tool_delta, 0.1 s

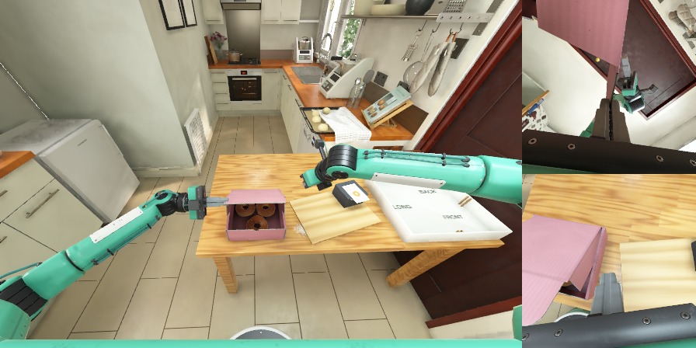R 171 463 456, -19 87 46, 92 0 39, 0. L -127 486 391, 100 0 3, -1 -81 59, 2. Base. Head 0 42. Camera 749, 0 67 74, 100 0 0

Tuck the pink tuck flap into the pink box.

R500500500500500500501 L501485501500500523499
